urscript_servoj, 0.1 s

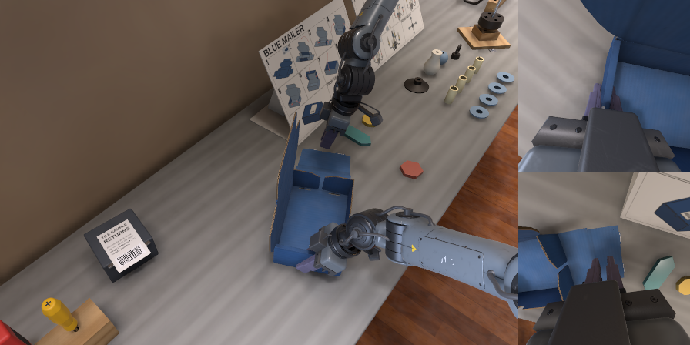R joints 38 41 -100 88 -26 -41 115, 332 -205 876, 21 2 -98, 2 -100 -2, 14. L joints -1 20 -63 69 26 -35 48, 329 139 813, 53 2 -85, 2 -100 -1, 13. Torso joints 717. Base. Camera 321 584 1625, 16 -64 -75, -97 -24 -1
servoj([0.6582, 0.7074, -1.7395, 1.5439, -0.4469, -0.7112, 2.0036]) # right
rq_move(216) # right
servoj([-0.0242, 0.3432, -1.0936, 1.2046, 0.4595, -0.6033, 0.8360]) # left
rq_move(219) # left
set_torso([0.717])
set_base([0.000, 0.000, 0.0000])

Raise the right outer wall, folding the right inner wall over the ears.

servoj([0.6629, 0.7128, -1.7236, 1.4074, -0.5272, -0.5358, 1.9810]) # right
rq_move(249) # right
servoj([-0.0251, 0.3259, -1.1098, 1.1551, 0.4885, -0.5633, 0.8386]) # left
rq_move(232) # left
